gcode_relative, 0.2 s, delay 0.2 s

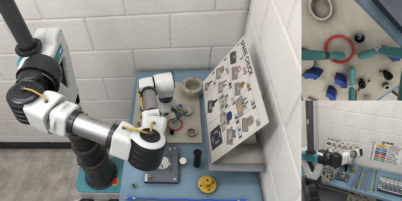R 423 21 -6, 0 0 -100, -99 -17 0, 32, tips 0 -22 167, 19 11 167, -20 12 168. Base. Camera 482 -727 1073, -10 64 -76, 99 5 -9

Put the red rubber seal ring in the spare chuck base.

G91 G1 X0.1 Y0.0 Z-7.3 A0.0 B0.0 C0.0 S21.9
M100 (thumb) 0.0 2.0 0.0
M100 (index) -1.9 -1.0 0.0
M100 (middle) 2.1 -1.1 -0.1
